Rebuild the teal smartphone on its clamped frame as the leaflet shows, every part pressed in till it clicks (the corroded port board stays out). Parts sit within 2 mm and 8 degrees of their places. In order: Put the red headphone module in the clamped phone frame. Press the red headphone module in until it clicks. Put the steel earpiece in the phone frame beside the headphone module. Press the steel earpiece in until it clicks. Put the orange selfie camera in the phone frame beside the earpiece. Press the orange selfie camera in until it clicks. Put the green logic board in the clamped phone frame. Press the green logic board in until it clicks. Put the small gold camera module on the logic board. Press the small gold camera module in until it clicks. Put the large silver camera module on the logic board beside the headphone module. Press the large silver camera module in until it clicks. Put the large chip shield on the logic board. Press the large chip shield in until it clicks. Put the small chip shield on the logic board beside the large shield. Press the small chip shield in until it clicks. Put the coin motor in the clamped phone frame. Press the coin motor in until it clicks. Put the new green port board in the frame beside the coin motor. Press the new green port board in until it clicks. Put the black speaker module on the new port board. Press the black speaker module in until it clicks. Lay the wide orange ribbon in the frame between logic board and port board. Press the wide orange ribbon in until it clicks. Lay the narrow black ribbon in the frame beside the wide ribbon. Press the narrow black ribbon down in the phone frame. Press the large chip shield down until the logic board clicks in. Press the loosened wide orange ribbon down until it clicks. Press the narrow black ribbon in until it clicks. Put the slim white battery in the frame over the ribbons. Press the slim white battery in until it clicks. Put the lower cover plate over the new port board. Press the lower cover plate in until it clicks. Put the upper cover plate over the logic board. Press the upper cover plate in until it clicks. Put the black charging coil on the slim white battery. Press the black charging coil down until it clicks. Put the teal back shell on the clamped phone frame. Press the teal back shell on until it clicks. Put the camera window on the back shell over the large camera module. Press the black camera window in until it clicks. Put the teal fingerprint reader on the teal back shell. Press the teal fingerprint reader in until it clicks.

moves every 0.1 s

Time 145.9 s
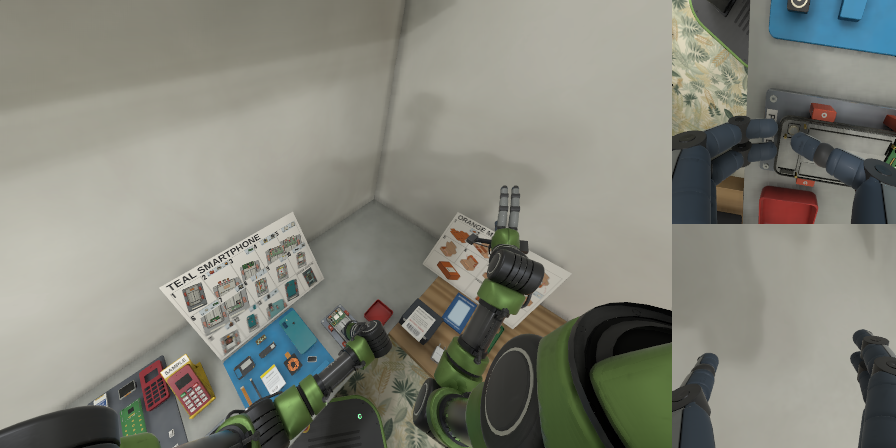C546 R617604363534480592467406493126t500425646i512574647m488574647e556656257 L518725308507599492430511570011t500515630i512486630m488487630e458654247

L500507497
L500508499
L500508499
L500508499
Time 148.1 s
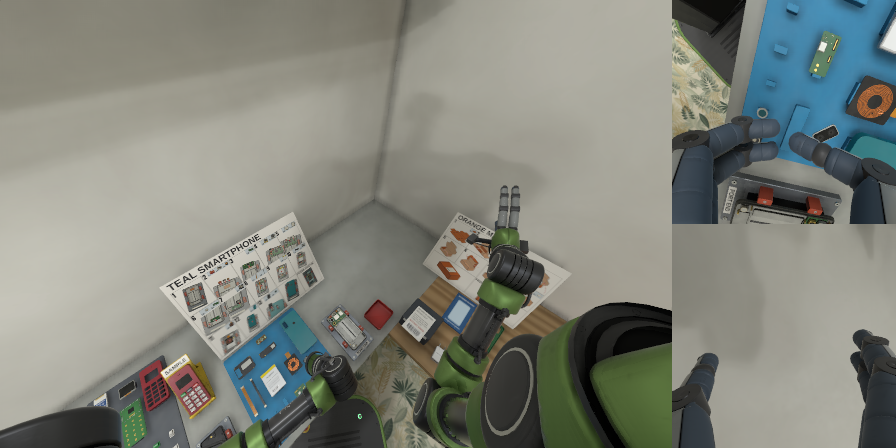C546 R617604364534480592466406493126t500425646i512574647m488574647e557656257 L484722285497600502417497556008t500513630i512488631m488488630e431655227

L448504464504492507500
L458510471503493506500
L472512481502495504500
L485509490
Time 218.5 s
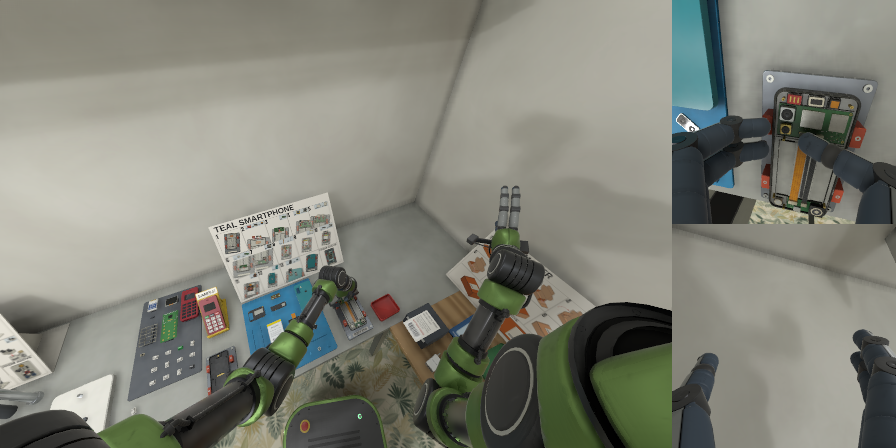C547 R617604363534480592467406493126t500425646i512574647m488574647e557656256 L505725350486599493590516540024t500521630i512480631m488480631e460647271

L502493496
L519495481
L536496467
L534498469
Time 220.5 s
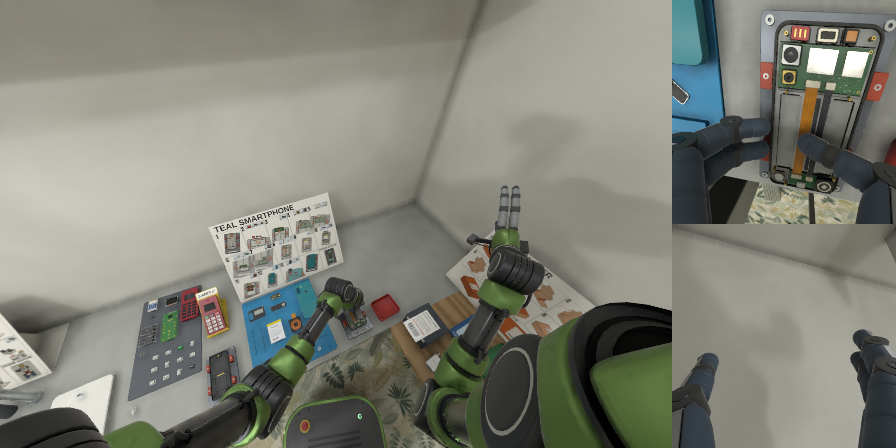C546 R617604363534480592467406493126t500425646i512574647m488574647e557656256 L510726340486599494590515540023t500520629i512480631m488480631e459650263

L498507499
hold
hold
Lt500504503
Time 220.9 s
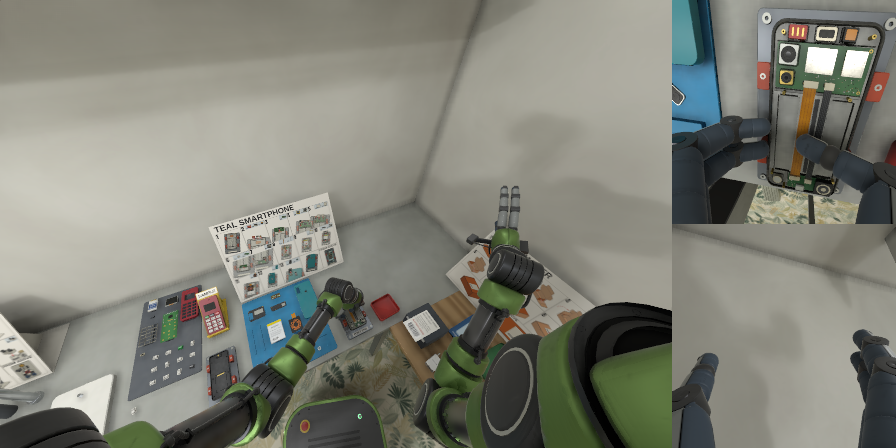C546 R617605363534480592467406493126t500425646i512574647m488574647e556656257 L510727340486599494591515540022t500519627i512480631m488480631e459650264

L497504498t500504504
Lt500505504
hold
L498503499t500506505
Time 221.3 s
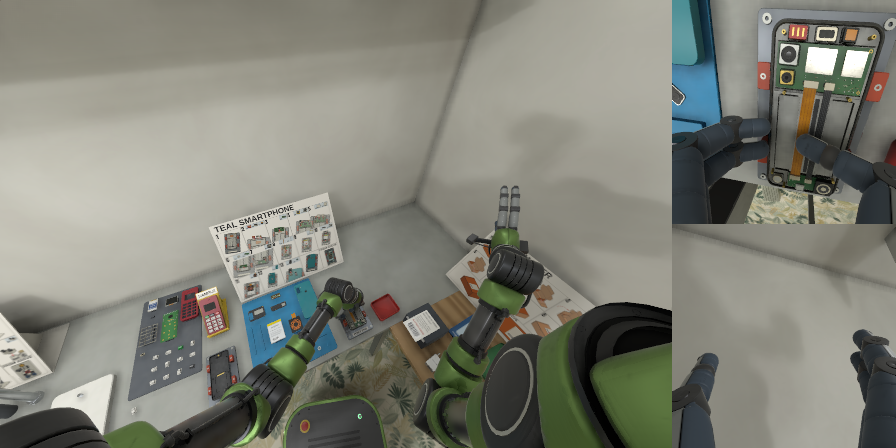C546 R617604363534480592467406493126t500425646i512574647m488574647e557656257 L510727340487599494591515540022t500519628i512480631m488480631e459650264

L503498501
L508493503
L509494504t500507505
L506497502t500505503
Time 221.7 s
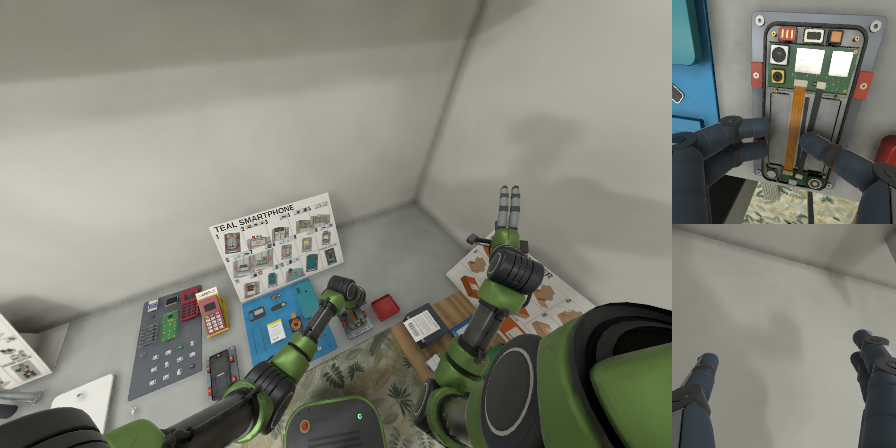C547 R617604363534481592467406493126t500425646i512574647m488574647e557656256 L513725341486599494590515540026t500523632i512480631m488480631e460649264

L502501500t500503501
L500504498t500502500
L499506498t500502500
L499507498t500502500
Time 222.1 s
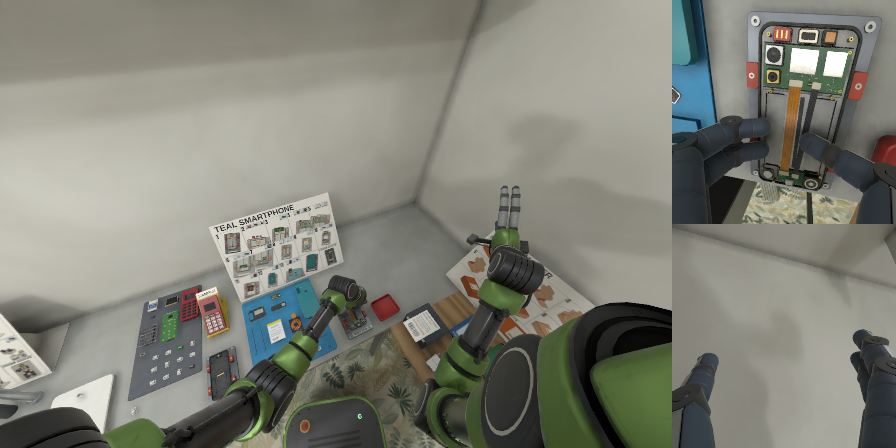C546 R617604363534480592467406493126t500425646i512574647m488574647e557656257 L513726341486599494590515540025t500522630i512480631m488480631e461649265

L499508498t500502500
L498508498t500502501
hold
hold
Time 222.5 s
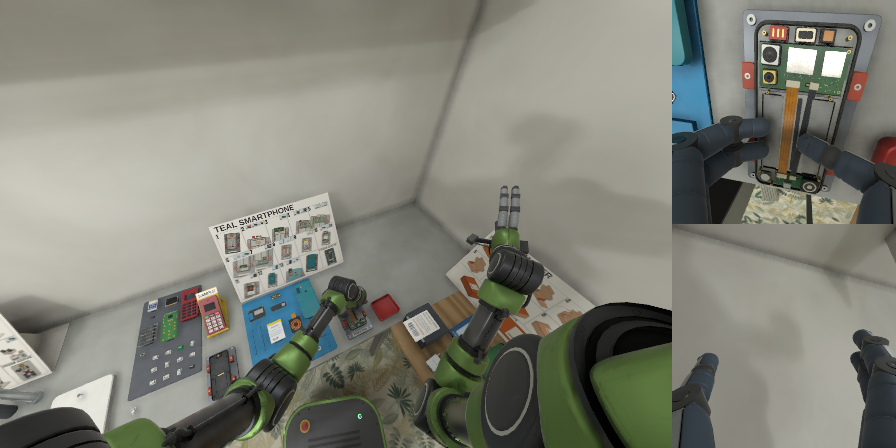C546 R617604363534480592467406493126t500425646i512574647m488574647e557656257 L513727341487599494591515540023t500520628i512480631m488480631e461649266

Lt500504503
hold
hold
L497500497t500505504
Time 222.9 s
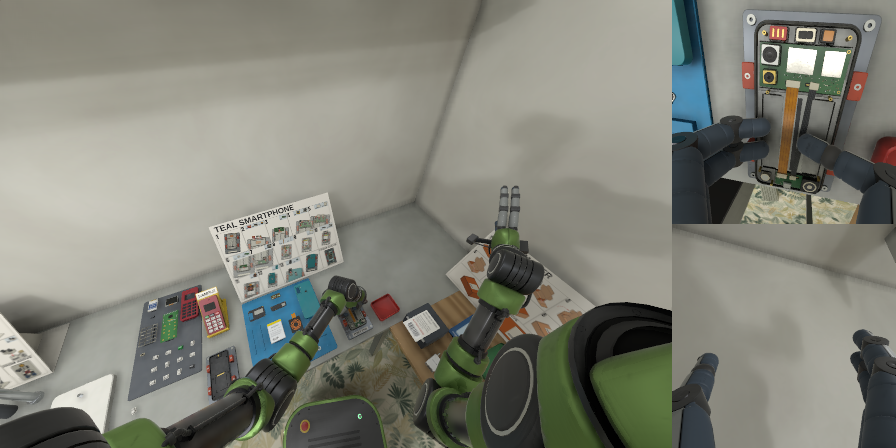C546 R617604363534480592467406493126t500425646i512574647m488574647e557656257 L513727342487599494591515540023t500520628i512480631m488480631e461649266

L497496497
L498493497
L499492498
L504491499t500501501
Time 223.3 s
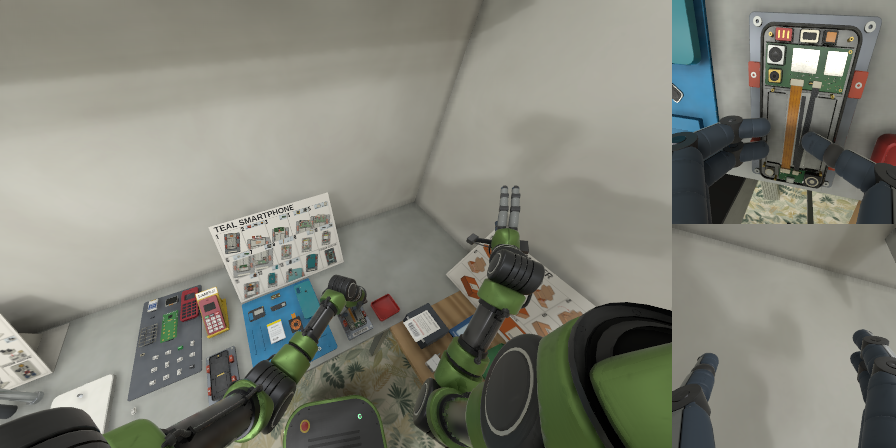C547 R617604363534480592467406493126t500425646i512574647m488574647e557656256 L513725341486599493590516540027t500525632i512480631m488480631e461649265

L507491500t500498499
L507493501t500497498
Lt500497498
hold
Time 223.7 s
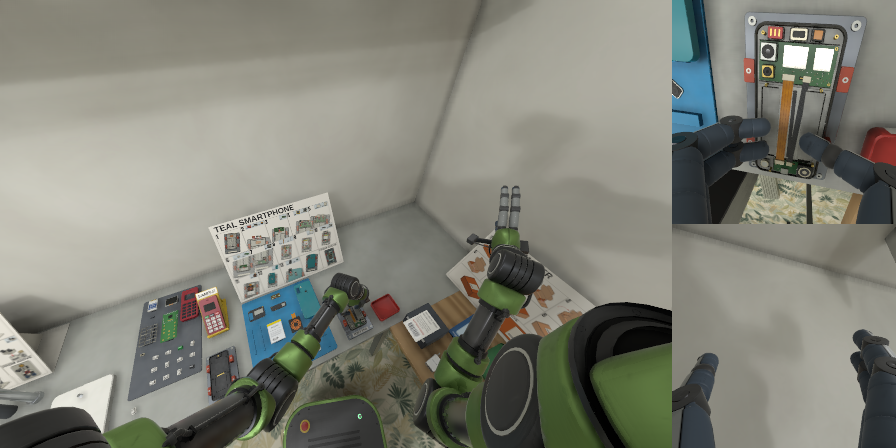C547 R617604363534480592467406493126t500425646i512574647m488574647e557656256 L515723341486599493590516540025t500522630i512480631m488480631e462649266

hold
hold
L487497496501500499500t500508500i500492500m500492500
L473495493t500516506i500483506m500483506
L452495488502500498500t500517508i500483508m500483508
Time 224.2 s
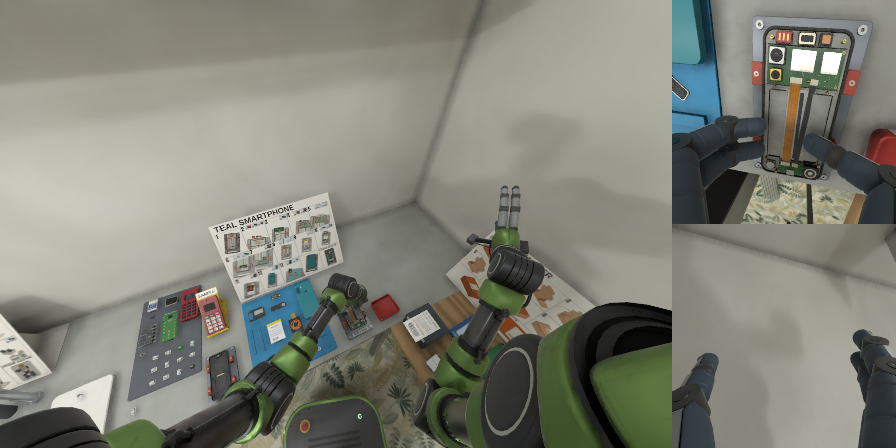C547 R617605363534480592467406493126t500425646i512574647m488574647e556656256 L511722340486599494590515540038t500528631i512473632m488473632e459650263

L438497484502500497500i500488507
L428499481502500496500m500495503
L425500481502500496500
L425501481502499496500
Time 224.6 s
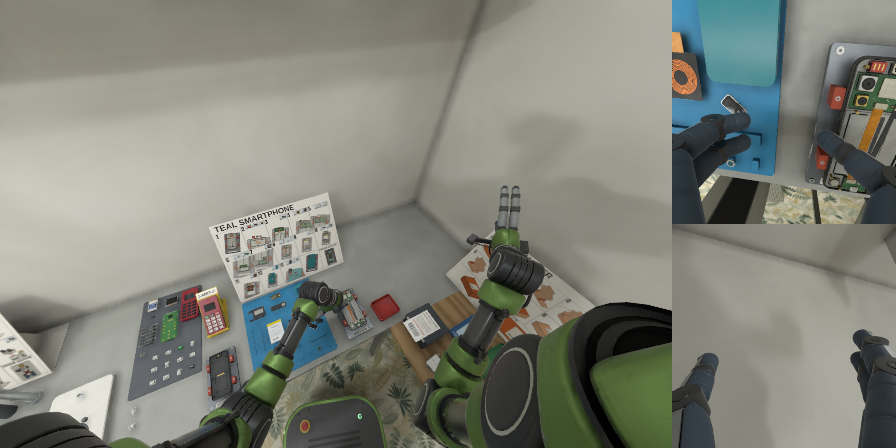C546 R617604363534480592466406492126t500425646i512574647m488574647e557656256 L490722335491600496591510540061t500540638i512461639m488462639e448655250

L426501482502499496500
L426501481502499497500
L426501482502500497500
L425501481502500497500
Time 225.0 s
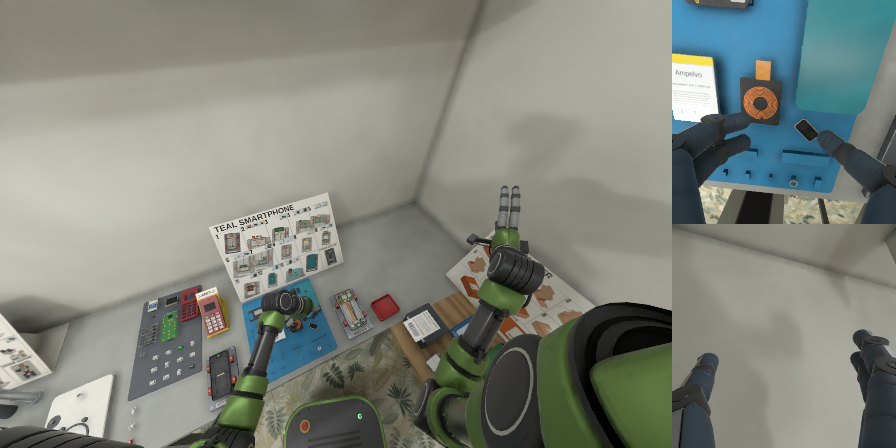C546 R617604363534480592466406493126t500425646i512574647m488574647e557656256 L464722330496600499591504541061t500540638i512461639m488462639e443656237

L427502482501500497500
L439507484501500498500
L454512489501500498500
L473512493
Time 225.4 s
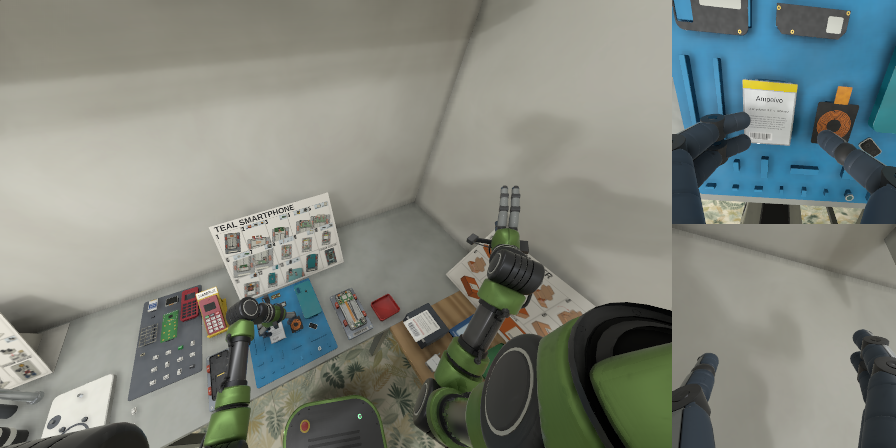C546 R617604363534480592466406493126t500425646i512574647m488574647e557656257 L443724325500600501591500541061t500540638i512461639m488462639e443656233

hold
L496502498
hold
hold
hold
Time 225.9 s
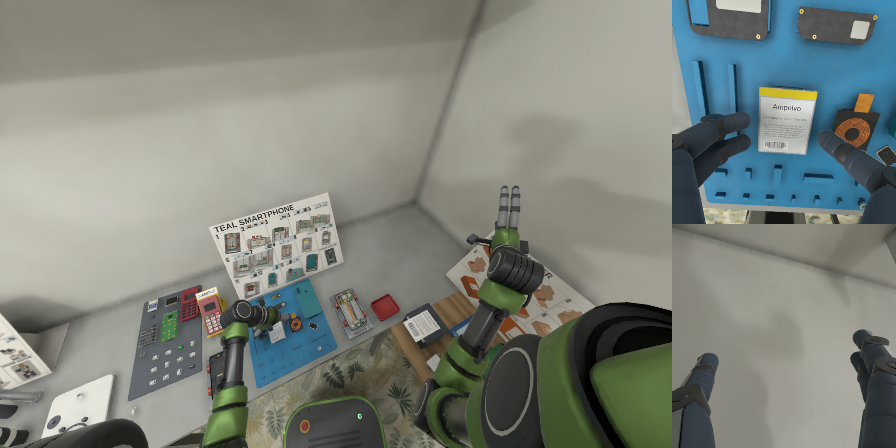C546 R617604363534480592466406493126t500425646i512574647m488574647e557656257 L440726324500600501591499541061t500540638i512461639m488462639e443656233

L500507499499500501500
L500513499
L500515499499500501500
L500513499
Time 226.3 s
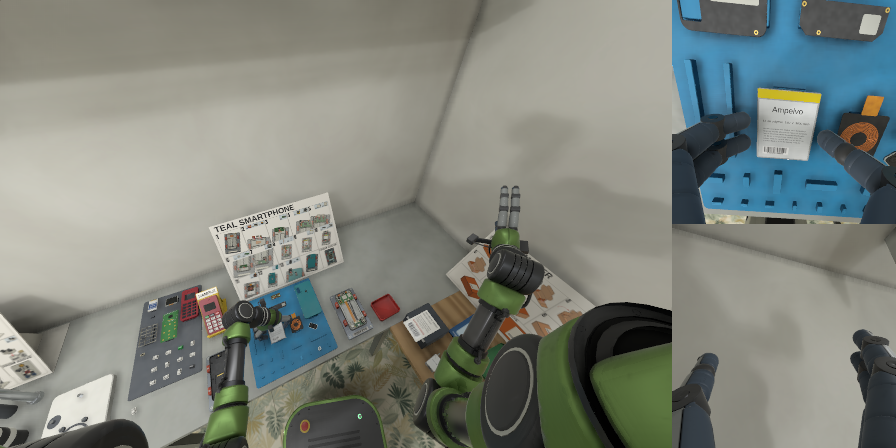C546 R617604363534480592466406493126t500425646i512574647m488574647e557656257 L440729324499600500591501541061t500540638i512461639m488462639e443656234

L500509499
L500506499
hold
hold
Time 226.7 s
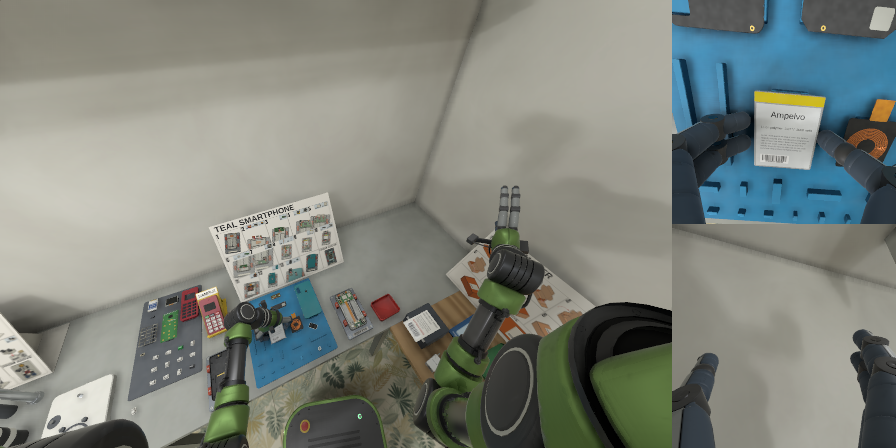C546 R617604363534480592466406493126t500425646i512574647m488574647e557656257 L440732324499600499591501541061t500540638i512461639m488462639e443656235

hold
Lt500495494i500504494m500504494
Lt500497500i500502500m500502500
Lt500494499i500504500m500504500
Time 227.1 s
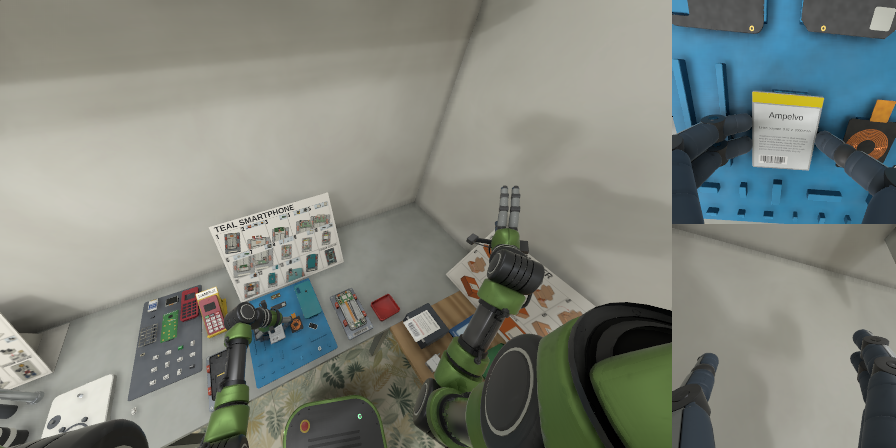C546 R617604363534480592466406493126t500425646i512574647m488574647e557656257 L440732324499600499591501541057t500537636i512463637m488464637e442656235

Lt500494499i500504500m500504500
hold
L500498499
L500496500t500496499
L500492500
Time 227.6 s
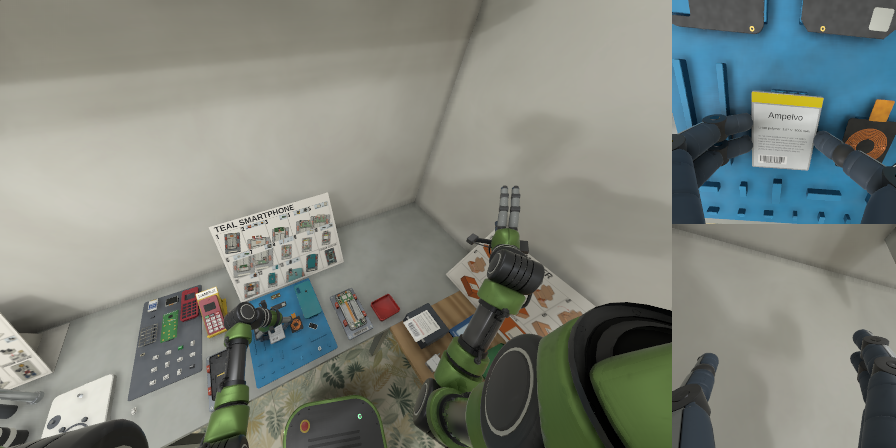C546 R617604363534480592466406493126t500425646i512574647m488574647e557656256 L440731324499600500591501541054t500536635i512464637m488465637e443656234

L500490499
L500487499
L500486499
L499490499
